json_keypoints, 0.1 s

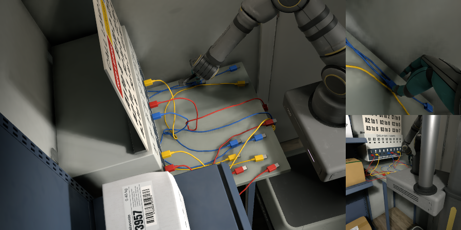R 411 -291 884, 5 -5 -100, -4 -100 5, 14, tips 13 21 105, 13 58 105, 5 36 63. Base. Camera 509 484 1883, 2 -55 -84, -96 23 -17
{"arm": {"points": [405.5, -285.8, 1003.8, 411.9, -274.6, 883.3, 410.7, -308.3, 884.8], "thumb": [12.7, 21.0, 104.7], "index": [12.8, 58.3, 105.2], "middle": [5.4, 36.3, 62.5]}, "base": [0.0, 0.0, 0.000]}

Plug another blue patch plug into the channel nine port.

{"arm": {"points": [405.3, -275.2, 981.3, 411.9, -275.6, 860.6, 410.0, -304.7, 864.1], "thumb": [12.7, 25.0, 104.7], "index": [12.8, 55.3, 105.2], "middle": [5.4, 36.4, 62.7]}}
